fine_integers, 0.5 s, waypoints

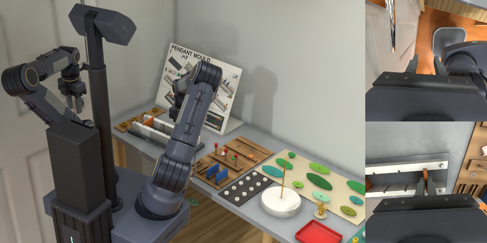R 455 14 58, 0 0 -100, -8 -100 0, 7. L 184 342 213, 0 0 -100, -9 -100 0, 41. Camera -1077 -991 1236, 71 47 -52, 55 -84 0
45549,1403,5816,31385,-1255,10,695,18376,34156,21347,31346,-1414,-9,4052

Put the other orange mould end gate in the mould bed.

45513,1332,5368,31362,-1263,22,1795,18374,34155,21348,31351,-1415,-1,4052
